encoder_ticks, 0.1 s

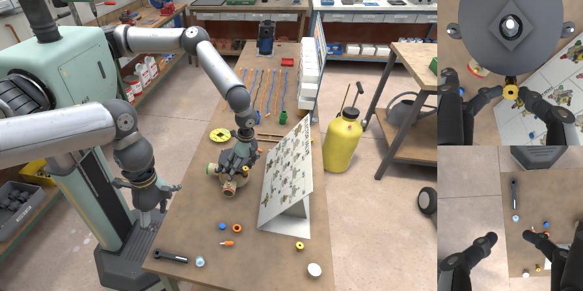R joints 124 56 -123 121 -76 13 61, 453 -300 291, 1 1 -100, -1 100 1, 36, tips 0 -28 145, 23 99 133, 0 26 147, -23 101 131. L joints 96 4 -122 61 -63 20 11, 634 56 154, 1 -1 -100, 77 64 0, 19, tips 0 20 144, 23 -83 144, 0 -17 145, -23 -80 145. Torso joints 818. Base. Camera 722 -619 857, -21 73 -65, 97 23 -5
3454,2685,645,3425,1180,2193,2737,36,0,-28,145,23,99,133,0,26,147,-23,101,131,3136,2090,654,2747,1334,2271,2168,19,0,20,144,23,-83,144,0,-17,145,-23,-80,145,818,0,0,2048

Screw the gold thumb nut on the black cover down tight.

3454,2685,645,3426,1180,2193,2737,36,0,-28,145,23,103,129,0,27,147,-23,103,129,3138,2091,654,2749,1333,2272,2164,5,0,12,141,23,-85,143,0,-5,140,-23,-79,145,818,0,0,2048
